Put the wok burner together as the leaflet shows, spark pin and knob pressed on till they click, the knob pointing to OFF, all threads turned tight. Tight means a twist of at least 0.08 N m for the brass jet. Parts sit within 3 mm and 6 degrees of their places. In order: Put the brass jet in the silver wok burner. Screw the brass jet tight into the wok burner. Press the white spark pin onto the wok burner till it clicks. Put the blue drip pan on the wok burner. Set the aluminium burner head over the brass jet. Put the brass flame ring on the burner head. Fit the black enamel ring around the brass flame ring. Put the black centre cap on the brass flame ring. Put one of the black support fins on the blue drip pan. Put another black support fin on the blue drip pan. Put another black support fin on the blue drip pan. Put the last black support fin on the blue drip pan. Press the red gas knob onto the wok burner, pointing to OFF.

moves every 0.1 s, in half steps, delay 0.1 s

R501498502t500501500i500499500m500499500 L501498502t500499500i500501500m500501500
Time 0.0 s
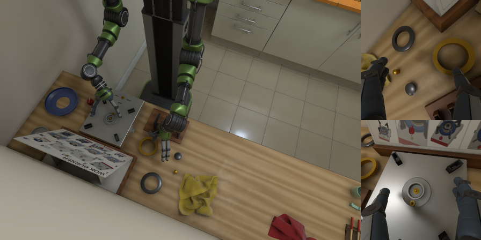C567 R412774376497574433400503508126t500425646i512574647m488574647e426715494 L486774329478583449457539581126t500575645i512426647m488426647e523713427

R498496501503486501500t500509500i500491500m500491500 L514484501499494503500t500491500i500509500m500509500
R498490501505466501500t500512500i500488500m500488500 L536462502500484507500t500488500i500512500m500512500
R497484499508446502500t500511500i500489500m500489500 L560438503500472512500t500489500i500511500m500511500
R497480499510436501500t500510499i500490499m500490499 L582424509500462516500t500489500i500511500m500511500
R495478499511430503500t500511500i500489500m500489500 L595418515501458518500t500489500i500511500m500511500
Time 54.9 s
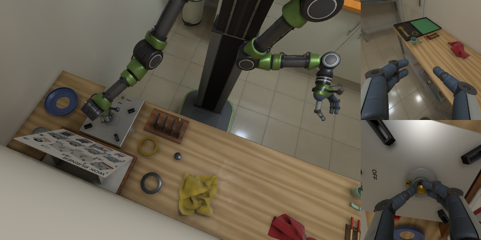C567 R415776374500600499502499400016t500483645i512512645m488520646e475694413 L681721356542558430414500449050t500534645i512467647m488467647e591709426

R492494502502396503500m500497500
Ri500495498
Ri500492497
Ri500490496
R499498505i500488496
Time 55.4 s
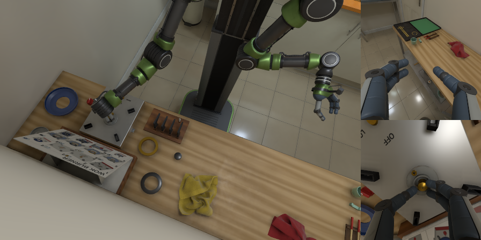C567 R414775373500600500561500421017t500484644i512518646m488518646e484702420 L680720356542557430414500449050t500534645i512467647m488467647e591709426

Ri500487495
R499498505t500500502i500498500m500497501
R503500505500498500500t500501502i500501501m500496501
R506502506m500495500
Rt500504500m500494499
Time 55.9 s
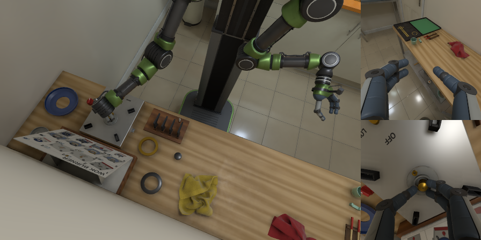C567 R414775374500600500562500422016t500485645i512519647m488516647e485702420 L680720356542557430414500449050t500534645i512467647m488467647e591709426

R505500504498500501500t500505500i500500499m500498500
R504500502498502501500t500505500
R504500502500512500500t500501500i500499500
R504500502500548500500t500506497i500494499m500492497
R505500501500588500500t500512494i500489497m500487495
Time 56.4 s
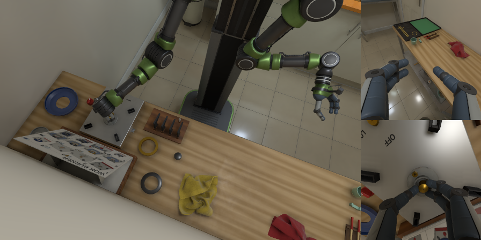C567 R415776374499600499560500420013t500488646i512519646m488515647e486703421 L680720356542557430414500449050t500534645i512467647m488467647e591709426

R504500502500622500500t500516491i500487495m500485493
R505498501500638500500t500511495i500493498m500490496
R505496501499644498500t500512494i500492497
R508496502501638497500t500513494i500488496m500496499
R508496502501602497500t500515493i500486495m500499500
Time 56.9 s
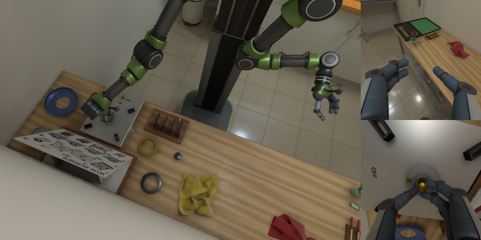C567 R414776374498600499482499402006t500489644i512518646m488505643e475694413 L680720356542557430414500449050t500534645i512467647m488467647e591709426

R509494499m500496498
R510494497501526497500t500513494i500486495
hold
hold
hold
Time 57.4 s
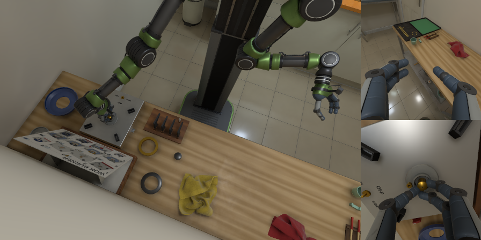C567 R414776375499600501449500414003t500490644i512518646m488501642e468688411 L680720356542557430414500449050t500534645i512467647m488467647e592709426

R514494489497496499500t500509496i500489496
R519492484497486499500t500503499i500496499m500499500
R518492483497450499500t500499500i500501500m500501500
R512494486498410501500t500499499i500502500m500503500
R512496488500376500500t500499499i500504500m500506501
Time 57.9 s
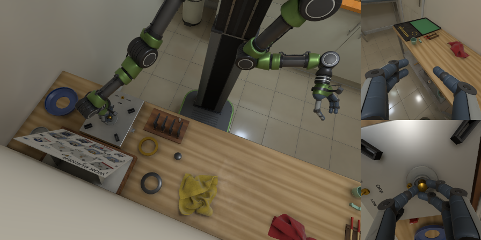C567 R415776374499600500460499408005t500486645i512519646m488499640e469689411 L680720356542557430414500449050t500534645i512467647m488467647e592709426

R511496491500360500500t500499499i500504500m500508502
R509494492500354500500i500501500m500511504
R510494494500358500500i500497500m500514506
R511492496501394502500t500501499m500517507
Rm500517507
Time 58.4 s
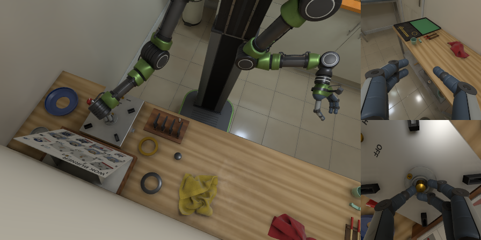C567 R415776373500600498547498412011t500482645i512521646m488500639e482700417 L680720356542557430414500449050t500534645i512467647m488467647e592709426

R509496499503472501500t500504498m500516506
Rt500505498m500515506
R507498500500494500500m500506502
Rt500506498m500495498
Rt500507498m500492497
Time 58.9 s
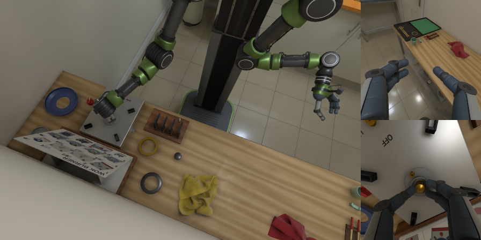C567 R416775373500600499563500422019t500481645i512519646m488515645e486703420 L680720356542557430414500449050t500534645i512467647m488467647e591709426

R504498500t500507498
Rt500500501i500496500m500503503
R504500502t500498501m500507504
R500500504500500500500t500497501i500495500m500507503
Ri500495500
